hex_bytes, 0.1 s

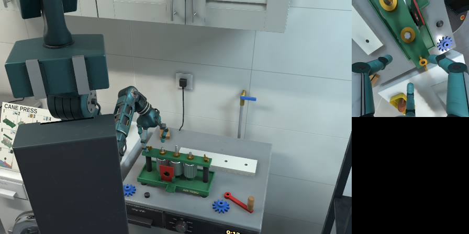R -124 914 1244, 0 100 0, -98 0 -22, 89, tips 0 -53 152, 46 26 153, -46 26 152. Base. Camera 1929, -1 54 84, 100 2 0

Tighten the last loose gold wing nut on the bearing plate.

7C681A8027F88057F7631800800800800800800800800800800800800
